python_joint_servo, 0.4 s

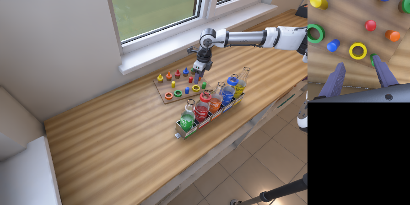R joints 62 90 -97 107 -93 83 -160, 716 -69 96, 0 0 -100, 44 -90 0, 53. Torso joints 690. Base. Camera 248 426 661, 59 -28 -76, -47 -88 -4
arm.servo_j([1.078, 1.565, -1.698, 1.873, -1.614, 1.449, -2.801])
arm.gripper.move(0.053)
torso.move(0.690)
base.move(0.000, 0.000, 0.000)

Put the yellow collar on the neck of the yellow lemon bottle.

arm.servo_j([1.061, 1.487, -1.776, 1.838, -1.708, 1.394, -2.801])
